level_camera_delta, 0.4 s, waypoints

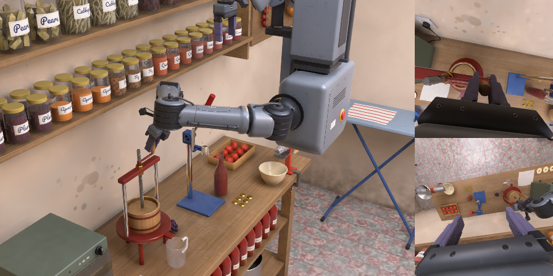R 69 502 1912, 0 100 0, -52 0 -85, 94. L -227 932 1812, -38 90 23, 53 0 85, 24. Base. Camera 2267, 0 44 90, 100 0 0

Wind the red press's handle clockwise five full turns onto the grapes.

R500500500 L502500499500499500538
